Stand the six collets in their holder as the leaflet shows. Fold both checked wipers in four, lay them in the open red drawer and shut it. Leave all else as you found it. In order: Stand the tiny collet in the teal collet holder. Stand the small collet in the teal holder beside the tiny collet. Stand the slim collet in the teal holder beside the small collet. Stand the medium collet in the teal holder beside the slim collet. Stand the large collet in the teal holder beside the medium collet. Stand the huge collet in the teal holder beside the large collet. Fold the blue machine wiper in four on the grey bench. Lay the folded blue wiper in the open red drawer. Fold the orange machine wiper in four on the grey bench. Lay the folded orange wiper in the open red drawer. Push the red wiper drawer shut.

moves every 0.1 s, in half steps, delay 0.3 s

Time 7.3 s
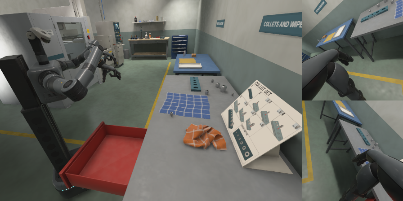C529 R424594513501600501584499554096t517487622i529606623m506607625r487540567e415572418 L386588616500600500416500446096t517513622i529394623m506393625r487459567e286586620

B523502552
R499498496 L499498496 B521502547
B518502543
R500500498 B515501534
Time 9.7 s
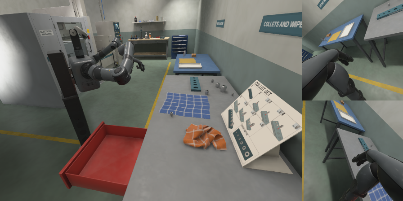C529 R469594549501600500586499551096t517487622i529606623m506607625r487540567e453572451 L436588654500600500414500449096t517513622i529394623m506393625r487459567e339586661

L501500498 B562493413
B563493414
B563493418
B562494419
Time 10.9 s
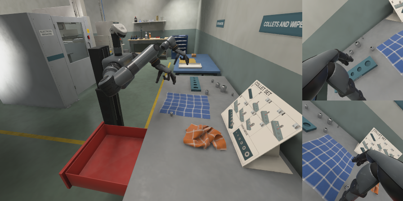C529 R524594474501600500598499479096t517487622i529606623m506607625r487540567e445572413 L571588574500600500402500521096t517513622i529394623m506393625r487459567e504586645

B535497458
R499500502 B530498466
B525498473
B519499481
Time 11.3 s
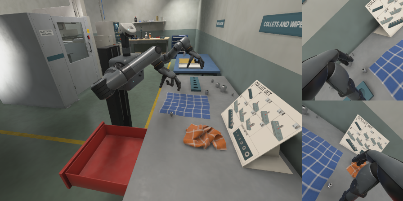C529 R527594451501600500592499461096t517487622i529606623m506607625r487540567e439572406 L592588540500600500408500539096t517513622i529394623m506393625r487459567e540586623

R499498502 L497498505 B514499488
R499498504 L498498507 B509499493
hold
hold
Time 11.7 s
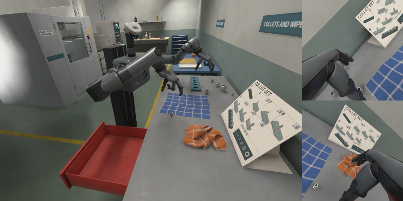C529 R529594436501600500587499451096t517487622i529606623m506607625r487540567e435572401 L602588518500600500413500549096t517513622i529394623m506393625r487459567e560586605

hold
R498498500
hold
hold
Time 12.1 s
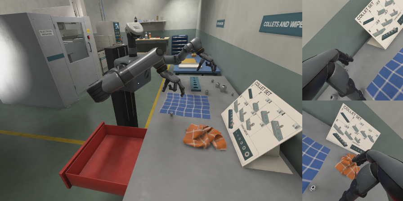C529 R530594436501600500587499451096t517487622i529606623m506607625r487540567e437572400 L604588517500600500413500549096t517513622i529394623m506393625r487459567e561586605

hold
hold
hold
hold
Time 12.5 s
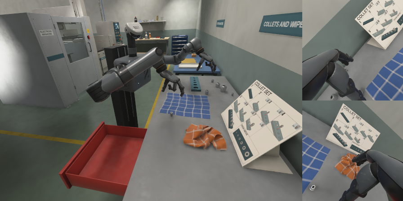C529 R529594435501600500587499451096t517487622i529606623m506607625r487540567e436572401 L603588517500600500413500549096t517513622i529394623m506393625r487459567e561586605

L508506500t500498501i500502501m500502500 B500500500
L517512502t500493502i499507501m500508500
L532524502t500489502i499511501m500512500
L548534502500500498500t500490501i499512500m500512500
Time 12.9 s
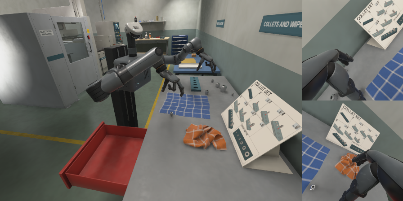C529 R529594435501600500587499451096t517487622i529606623m506607625r487540567e436572401 L603588517500600500413500549096t517513622i529394624m506393625r487459567e561586605

L565546504t500488500i499511500m500512500
L576554506t500490500i499512500m500512500
L582560506500500498500t500490500i499512500m500512500
L584560506t500489500i499511500m500512500
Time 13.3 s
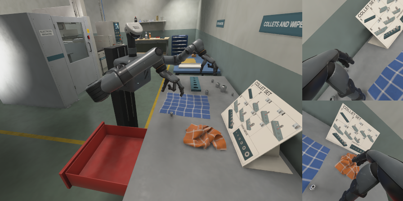C529 R529594435501600500587499451096t517487622i529606623m506607625r487540567e436572401 L612594517501600500413500549077t517501624i528408625m506407625r487459567e561588604

L584560506497500497500t500490500i500505500m500507500
L584558507t500491500i500505500m500505500
L584558506499498496500t500499500r500500499
L584558506t501487498i499510499m500509498r500500497
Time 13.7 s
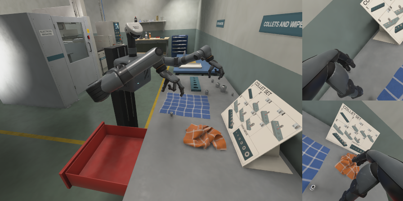C529 R529594435501600500587499451096t517487622i529606623m506607625r487540567e436572401 L627604518500600500413500550052t517489624i526421625m506420625r487459567e561592602

L586558507t500497500i500501500m500502500r500501500
L586558507t500489498i500505499m500505499r500500499
L584556507t499504500i500497500m500497501r500500501
L581554508
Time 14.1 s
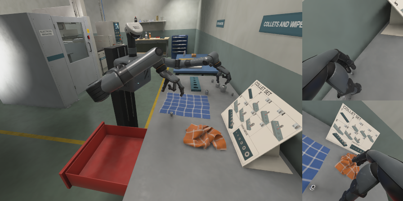C529 R529594435501600500587499451096t517487622i529606623m506607625r487540567e436572401 L648618520501600499413502549032t518478623i526430624m506429624r487459565e564596592

L570544507499500496500
L555534505
L538522503
L523514502
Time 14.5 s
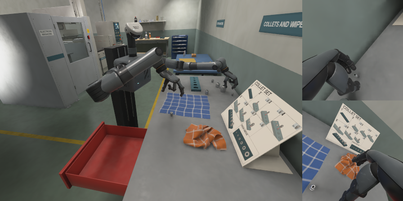C529 R529594435501600500587499451096t517487622i529606623m506607625r487540567e436572401 L663629522501600499413502549034t517478623i526428624m506428624r487460566e567596582

hold
L502500500500498498500
L500500500
hold
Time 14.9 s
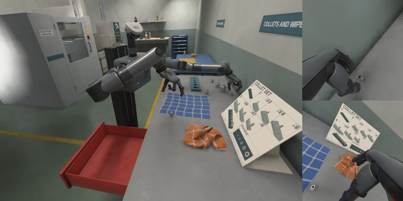C529 R529594435501600500587499451096t517487622i529606623m506607625r487540567e436572401 L673635522502600498413503549037t517480623i526427624m506427625r487460566e569593572

hold
L497502497
L496508493
L496516493
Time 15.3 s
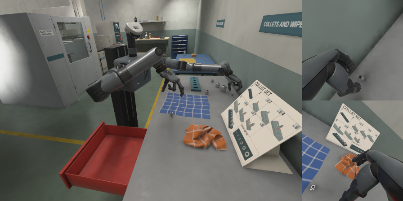C529 R529594435501600500587499451096t517487622i529606623m506607625r487540567e436572401 L673635522503600498412504548037t517480623i526427624m506427625r487460566e569594573

L495524495t500497500i500502500m500503500
L495528497t500495500i500504500m500505500
L498528499m500505500
L500522500t500499500i500501500m500501500
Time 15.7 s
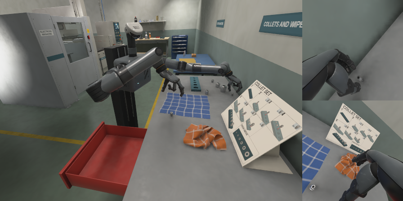C529 R529594435501600500587499451096t517487622i529606623m506607625r487540567e436572401 L672637521503600498412504548037t517480623i526427624m506427625r487460566e569595572

L500512500t501497500i500501500m500502499
L500506500t500499500m500501500
Lt500498500m500502500
Lt500494499i500503500m500504499r500500498
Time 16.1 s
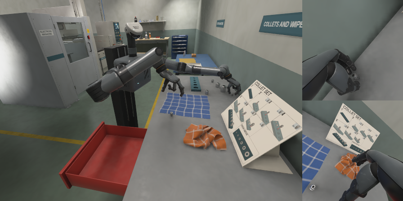C529 R529594435501600500587499451096t517487622i529606623m506607625r487540567e436572401 L672643521503600498412504548028t517476623i526430624m506431625r487460566e568597572

Lt500497500i500504500m500503500r500500501
Lt500497500i500504500m500504500r500500501
Lt500498501i500504500m500503501
Li500504500m500504500
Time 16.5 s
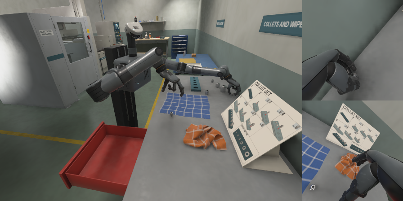C529 R529594435501600500587499451096t517487622i529606623m506607625r487540567e436572401 L672643521503600498412504548024t517473623i525432624m506434624r487460566e568597572

Lt500497500i500504500m500505500
Lt500495500i500504500m500505500
Lt500495500i500504500m500505500
Lt500501500m500505500
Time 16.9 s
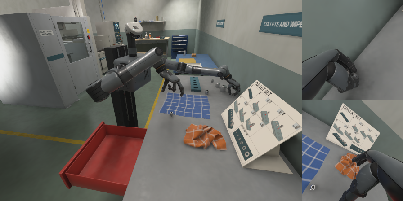C529 R529594435501600500587499451096t517487622i529606623m506607625r487540567e436572401 L672643521503600498412504548016t517470624i525437624m506438625r487460567e568597572

Lt500496499m500502499r500500499
Lt501490497i500503499m500503498r500500497
Lt502485495i500504498m500504497
Li500505498r500500497
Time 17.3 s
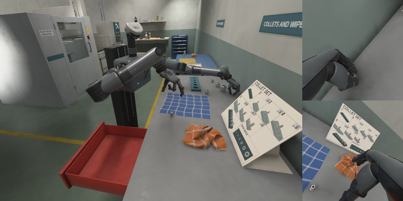C529 R529594435501600500587499451096t517487622i529606623m506607625r487540567e436572401 L672643521503600498412504548010t517468624i525440625m506443625r487460567e568597572

Lt501487496i499508497m500506497r500500497
Lt501489497r500500497
Lr500500497
L500498500
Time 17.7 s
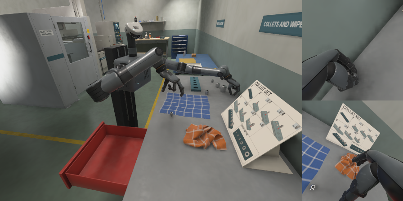C529 R529594435501600500587499451096t517487622i529606623m506607625r487540567e436572401 L672643521503600498412504548007t517465623i525439625m506443624r487460564e568597572

L500488500t501488496r500499497
L500476500
L498462500500492500500
L495452503500482498500r500499498
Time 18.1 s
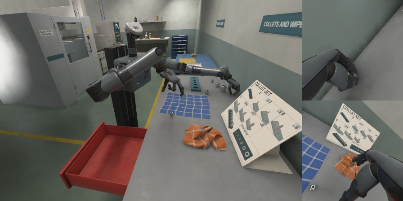C529 R529594435501600500587499451096t517487622i529606623m506607625r487540567e436572401 L672643521503600498412504548007t517465623i525440624m506444624r487460560e568597572

L491450504500472498500
L489452505500466498500e501494520
L487454505500464498500e501492518
L484456508500462498500
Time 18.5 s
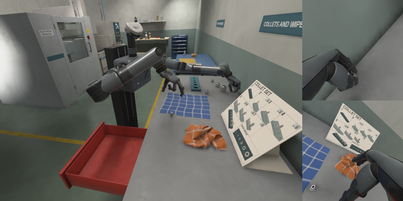C529 R529594435501600500587499451096t517487622i529606623m506607625r487540567e436572401 L671635521504600498409504540007t517465623i525440624m506444624r487458557e568596575

L479458514500462498500
L476458519500462498500
L474462521501462498500
L473464523501462498500
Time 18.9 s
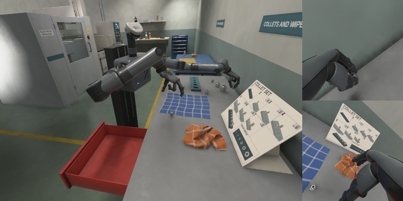C529 R529594435501600500587499451096t517487622i529606623m506607625r487540567e436572401 L668626523506600499402506517007t517465623i525440624m506444624r486458556e568595578

L470468528500462500500
L469472533500462500500
L468474537502460500500
L469476539502462500500
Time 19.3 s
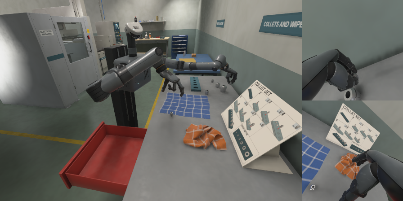C529 R529594435501600500587499451096t517487622i529606623m506607625r487540567e436572401 L663618527508600501401508489007t517465623i525440624m506444624r486458556e568595581

L468482543502462500500e498496515
L467486550502462500500
L466488554502462500500
L466490554502462501500
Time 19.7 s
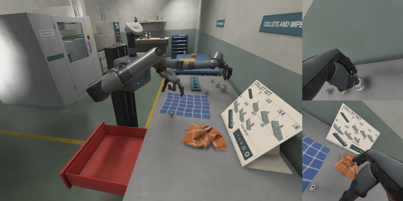C529 R529594435501600500587499451096t517487622i529606623m506607625r487540567e436572401 L656612535509600503408509461007t517465623i525440624m506444624r486458556e567595584

L465494558502462501500
L467498564502462500500e492500527
L468500568502462500500e493458555
L465502575500462502500e491414577
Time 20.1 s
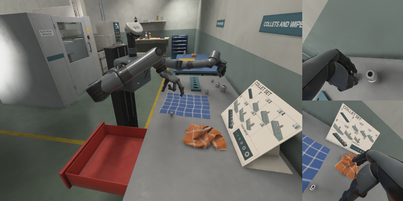C529 R529594435501600500587499451096t517487622i529606623m506607625r487540567e436572401 L648609547509599507425511434007t517465623i525440624m506444624r486458556e565596589

L462506588500462502500e481410579
L460510595500462502500e474424568
L461516599500464502500e463446565
L462518602499466502500t502488496m500505498r500499500e458448562
